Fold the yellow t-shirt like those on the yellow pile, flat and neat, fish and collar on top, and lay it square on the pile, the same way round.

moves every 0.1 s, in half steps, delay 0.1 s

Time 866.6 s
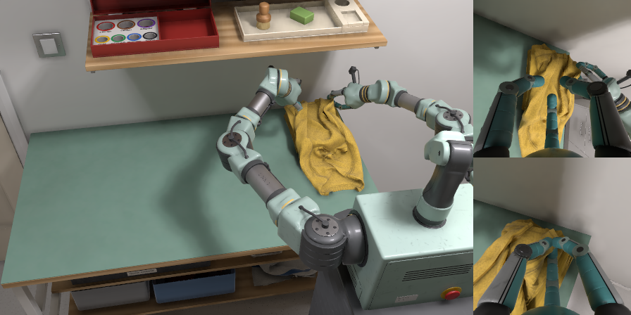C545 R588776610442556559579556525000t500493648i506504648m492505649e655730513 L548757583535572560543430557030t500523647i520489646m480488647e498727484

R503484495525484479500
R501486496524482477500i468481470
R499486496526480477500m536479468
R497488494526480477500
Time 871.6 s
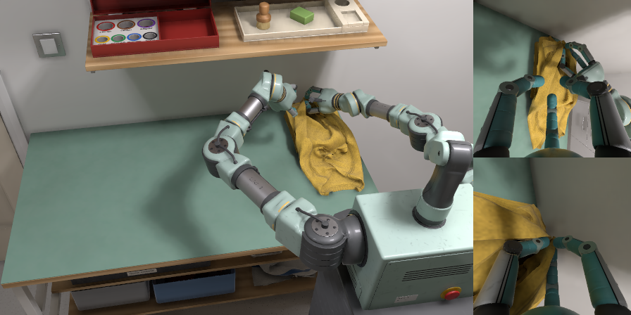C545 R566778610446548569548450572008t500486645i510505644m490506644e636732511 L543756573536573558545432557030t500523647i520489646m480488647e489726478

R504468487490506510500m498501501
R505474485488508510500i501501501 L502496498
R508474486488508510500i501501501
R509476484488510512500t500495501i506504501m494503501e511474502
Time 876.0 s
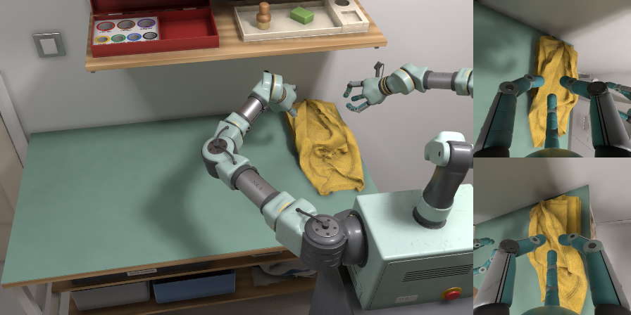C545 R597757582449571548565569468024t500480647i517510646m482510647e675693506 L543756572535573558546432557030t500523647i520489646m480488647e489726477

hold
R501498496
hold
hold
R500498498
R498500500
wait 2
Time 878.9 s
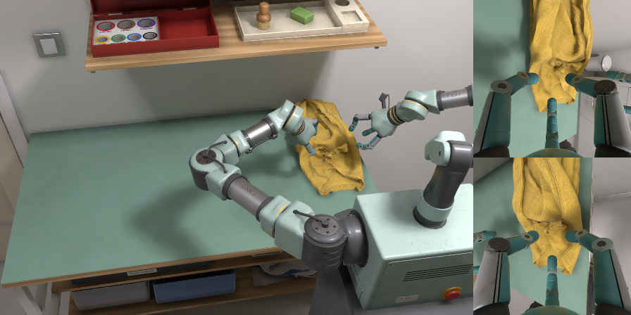C545 R601770548451581533573559465050t500467647i528516646m471517647e688692501 L557769540538581545557441558050t500533647i529484646m471483647e481729470

R508528444491494497500 L525528447494508503500
R507526446493494497500 L523530447494506503500
R507528446493496497500 L521528449496506501500
R505528448495496497500 L520528452496506501500
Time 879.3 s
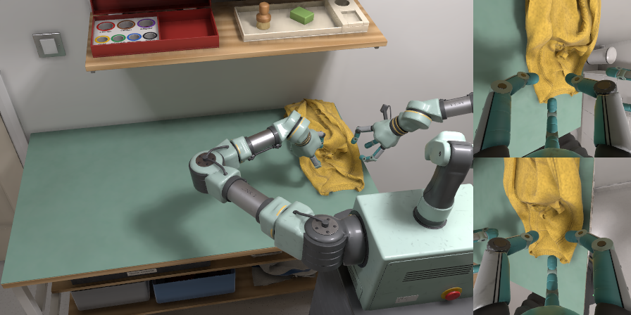C545 R603775538452583528575556465050t500467647i528516646m471517647e691695501 L562775531538583540561444557050t500533647i529484646m471483647e480732469

R505528450493496497500 L519528456496506501500
R504526455 L519526458
R505524459496496499500 L518526462496504501500
R503522463496498499500e499510504 L516522467496504501500
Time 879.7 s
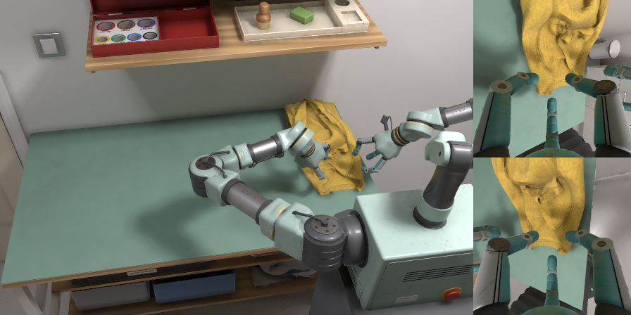C545 R603780530452584524577553465050t500467647i528516646m471517647e692698501 L565780523539584538563446556050t500533647i529484646m471483647e480734468

R505518469496498499500 L513520469496504501500
R503516471496498499500 L512516474496504503500
R504514477 L508514476
R501508484 L507508484
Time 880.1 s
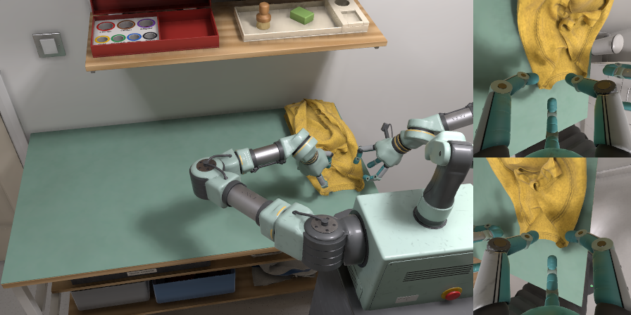C545 R604783525453585522578552465050t500467647i528516646m471517647e693699501 L567784518539585535564448556050t500533647i529484646m471483647e480737468

hold
hold
R500498498
hold
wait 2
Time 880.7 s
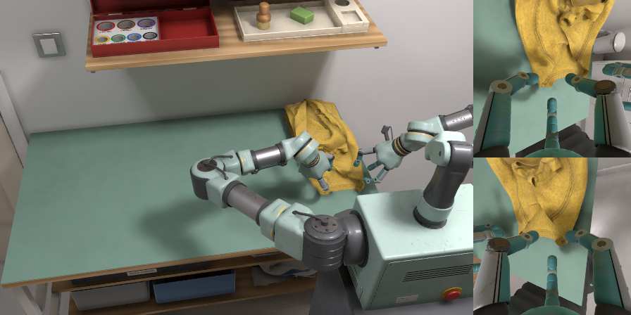C545 R604784524453585521578552465050t500467647i528516646m471517647e693700501 L568785517539585534565448556050t500533647i529484646m471483647e481737468

R502500500t500497500i503502500m497501500 L500498500t500503500i502498500m498499500
R500502502498504498500 L499502504498496500500
R501506506498508498500m498501500 L497506507498492500500
R499508506498512498500 L497508509498488500500t500501500
R501508508498512498500 L497508507498488500500i501500500
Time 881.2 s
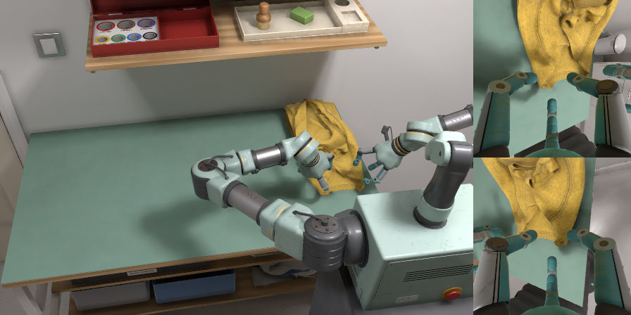C545 R604785524454586521578551463055t500464647i531518646m469518647e692701502 L567785518538586534564449557055t500535647i530482646m469482647e481737469

R501506508498512498500 L499506506496488501500
R501506508498512498500 L499506506496488501500
R499506508498512500500 L499506508498488500500
R499508508498512500500 L497508509498488500500
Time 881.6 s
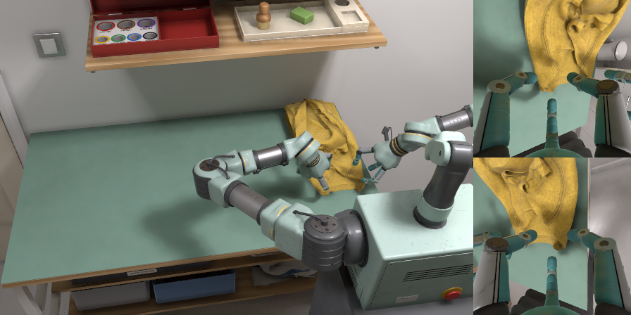C545 R604787526456587524575550456056t500464647i531518646m469518647e691702503 L567787520535587535559450563055t500536647i531482646m469482647e482738470

R499508508498512498500 L497506509498488500500
R499508508498512498500 L497506509498488498500
R501506508498512498500 L499506508498488498500
R501508508498512498500 L497508509498488500500
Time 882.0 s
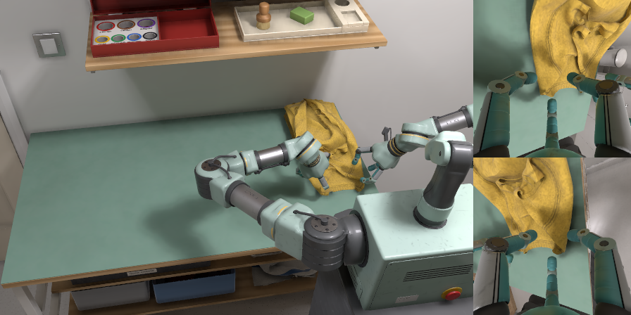C545 R604789528458587525572549450056t500464647i531518646m469518647e690704504 L566789521533587537554451568055t500536647i531482646m469482647e483739470

R501508508498512500500 L499506508498488500500
R499508508500512500500 L497506507498488500500
R501506508500512500500 L497506507498488500500
R499506508500512498500 L497506509498488500500
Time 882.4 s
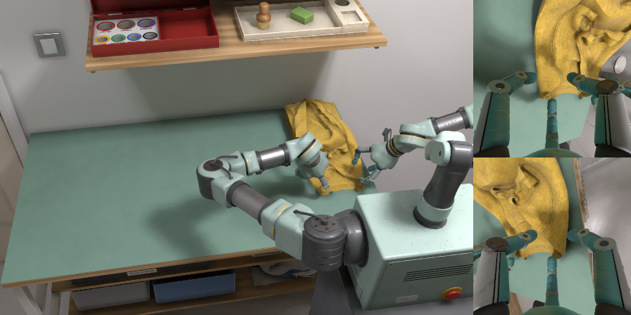C545 R605790530461588527568548444056t500464647i531518646m469518647e689706504 L566790523530588537549452573055t500536647i531482646m469482647e485740471

R499506508498512498500 L497508509498488500500
R499508508498512498500e487504506 L499508508498488500500
R501508508498512500500e489506506 L499508506498488500500
R501508508498512500500 L499506506498488500500
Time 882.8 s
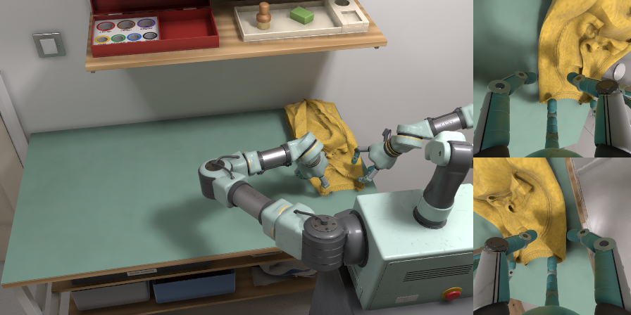C545 R605792532463588529564546439056t500464647i531518646m469518647e688707505 L565792525528588538544453577055t500536647i531482646m469482647e486741472

R501506508498512500500 L497506509498488500500
R499506508500512500500 L497506509498488500500
R501508506500510500500 L497508507500490500500
R500508502 L498506502500494500500
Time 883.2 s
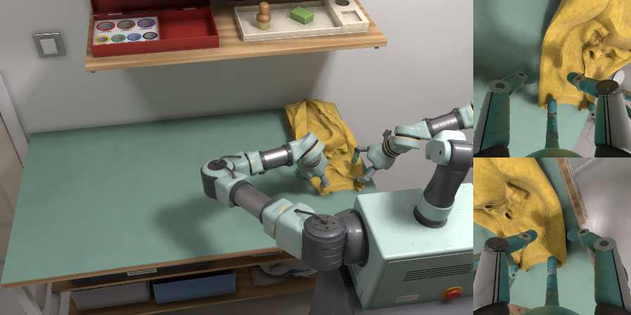C545 R605794534465589531559546434056t500464647i531518646m469518647e687708506 L565794527525589539538454580055t500536647i531482646m469482647e487742473

R502508500 L500508500
R500506498 L502506498
R500508498 L502508498
R500508498 L500508498
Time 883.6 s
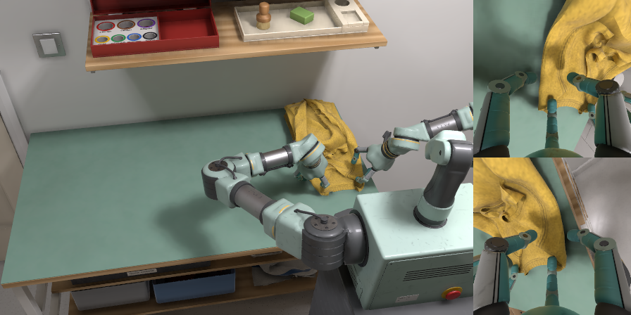C545 R605795534466589531558546433056t500464647i531518646m469518647e686709506 L565795527524589539537454581055t500536647i531482646m469482647e488743473

R502508498 L500508498
R502508498 L500508498
R502506498 L500506498
hold
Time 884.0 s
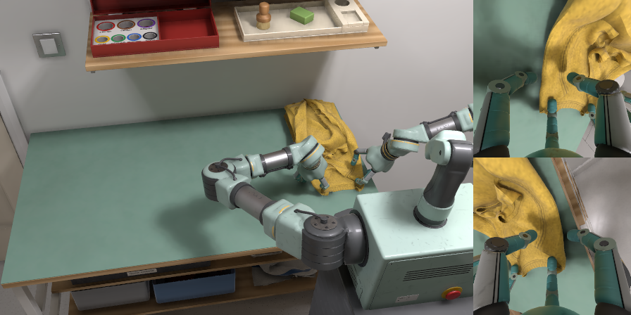C545 R605797534466589531558546433056t500464647i531518646m469518647e686711507 L565797527524589540537454581055t500536647i531482646m469482647e488744473

R500500498
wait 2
L502498498
R500498498502498498500 L502500498500502500500
R498500498502496498500 L504500499502504502500
R498500498502494498500 L504500499502506502500
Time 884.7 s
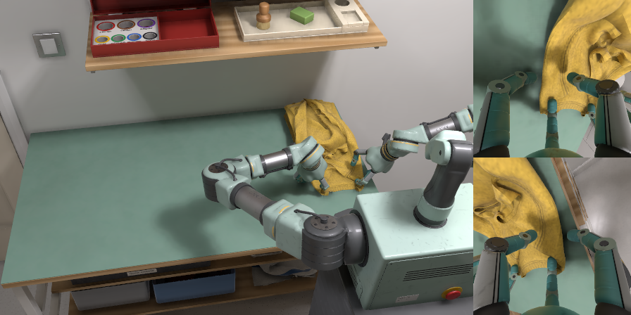C545 R605798534466589531558546433056t500464647i531518646m469518647e686711507 L565798527524589539537454581055t500536647i531482646m469482647e488745473

R496502499502494498500 L504500499
R498502498502494498500 L502500500500504502500
R498500498 L502502500500504502500m499499500
R500498498502498500500 L502500498
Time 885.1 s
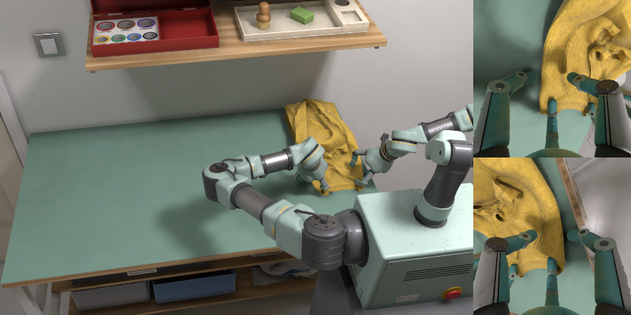C545 R604799535466589531561546436056t500464647i531518646m469518647e685711507 L565798527524589540539454579055t500536647i531482646m469483647e488745473

R500498498
hold
hold
hold
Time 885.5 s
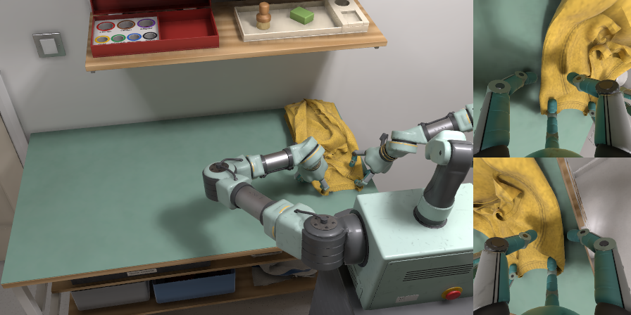C545 R604799535466589531562546436056t500464647i531518646m469518647e685711507 L565798527525589539541454579055t500536647i531482646m469483646e488745473

R500498498 L502500500500500502500
R498500498500498500500 L502502500502502502500
R498502498502496500500 L502504502503502504500m498498501
R498504498 L502504502503504504500
R498504498
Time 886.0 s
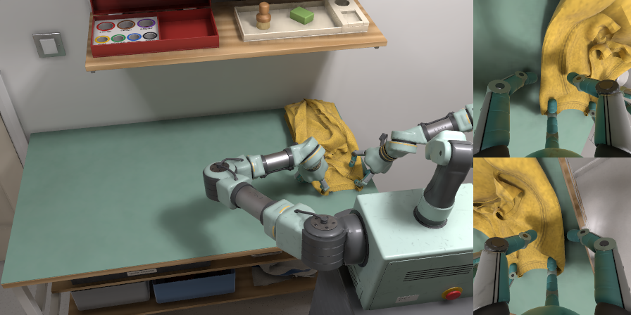C545 R604799535466589531563546437056t500464647i531518646m469518647e684712507 L566798527524589540542454578055t500536647i531482646m470483646e489745473

hold
L500502500
R500502500i500500501m499501501 Lm497497501
Lm497497502
Rm498501501 L500504502
hold
L500502500m497497502
R500500498m498502501
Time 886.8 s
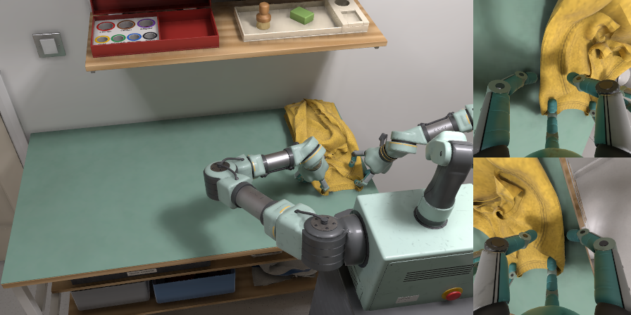C545 R604799534466589531563546438055t500464647i531518646m469517647e684712507 L566798527524589539543454577055t500536647i531482646m470483646e489745474

Rm498502500 Lm496496502
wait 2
R502502498t500505500i496498500m503498500 L500504498t500495500i496502500m504502500
R503502495 L499504494
R505502493t500505500i495498500m504498500 L497506492t500495500i496502500m504502500
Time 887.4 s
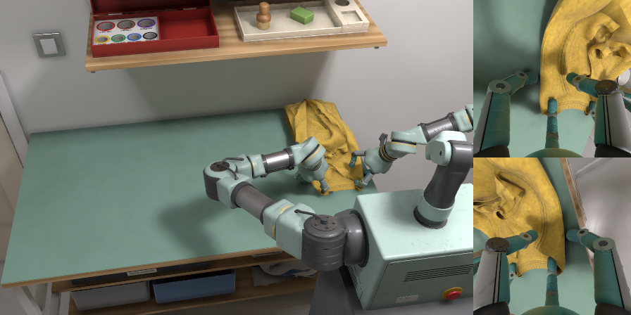C545 R604799534466589531563546438052t500467647i530517647m470517646e684712507 L566798527524589539543454577051t500533647i529483646m470484646e489744474

R504502491t500505500i495498500m504498500 L497504492t500495500i496502500m504501500
R504502491t500505500i495498500m504499500 L497504492t500495500i496502500m505501500
R504502491t500505500i495498500m504499500 L496504491t500495500i496502500
R504502491t500505500i495498500m504499500 L494504491t500495500i496502500m505499500
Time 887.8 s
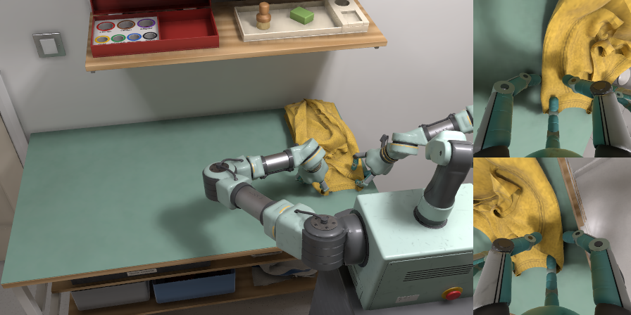C545 R605799533466589531563546438040t500473647i524513646m474514646e685712507 L565799526524589540543454577040t500527647i525486646m473488646e488745473

R506500491t500505500i496498500m504499501 L494502491t500495500i496502500m505499500
R506500491t500505500i496498500m504500501 L494502491t500495500i496502500m505499501
R506500491t500505500i496498500m504500500 L496502491t500495500i496502500
R504502491t500505500i496498500m505500500 L496502489t500495500i496502500m505499501
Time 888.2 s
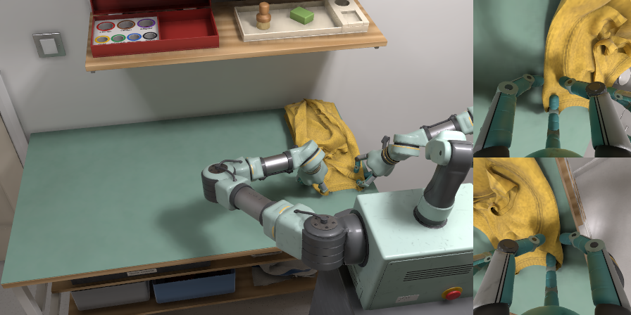C545 R606800532466589531563546438029t500479647i520511646m478510647e686713507 L565799525524589540543454577029t500520647i520488646m477491646e487745472

R504502491t500505500i496498500m505500500 L496504489t500495500i496502500m505499500
R505500493t500505500i496498500m505500500 L494504489t500495500i496502500m505498500
R505500493t500505500i496498500m505500500 L494502491t500495500i496502500m505498501
R505500493t500505500i495498500m505500500 L496502491t500495500i496502500
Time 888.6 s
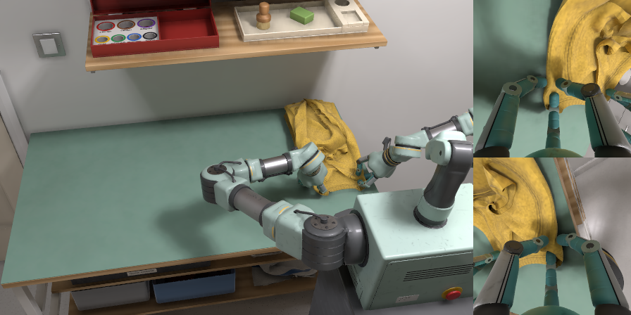C545 R606800531466589531563546438018t500486647i515508647m482508646e687713506 L564800523524589540543454577018t500514647i516491646m482494645e487746471

R504502491t500505500i495498500 L496502491t500495500i496502500m505498501
R506502491t500505500i495498500m505500501 L496504491t500495500i496502500m505498501
R504502491t500506500i495498500 L494504491t500495500i496502500m505498501
R504500491t500506499i494498499m505500500 L496504491t500495500i496502500m506498501
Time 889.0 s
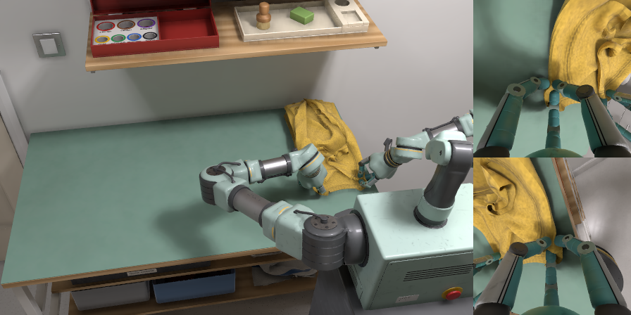C545 R607800530465588531563547438009t500490647i511505647m486505647e688713506 L564800522524588540543453577008t500508647i512494647m486497646e486746471

Rt500508499i494498499m506500500 Lt500494499i496502500m506498500
R503502495t500503498i495499499m507499499 L497504494t500493499i495502500m507499500
Ri497500499 Lt500498499i498500500m507499500
Li498500499m507499500
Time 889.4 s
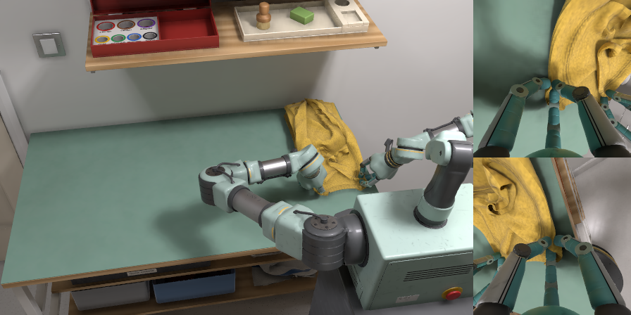C545 R607800529465588532563547438007t500491649i511504648m488504648e689713506 L564800521524588540543453577004t500507649i511495648m489499647e486746470

Rt500515493i484493491m515495492 Lm508500499
Rt500524486i473487481m525489482 L497504496t500497498m509500499
Rt500530480i466482471m532484473 Lt500496498i497500499m507499499
Ri467482472 Lt500487493i485507492m516504491
Rt500529481 Lt500477486i475514482m527510479
Rm531484475 Lt500471480i468518473m534515469
Lm534515471
hold
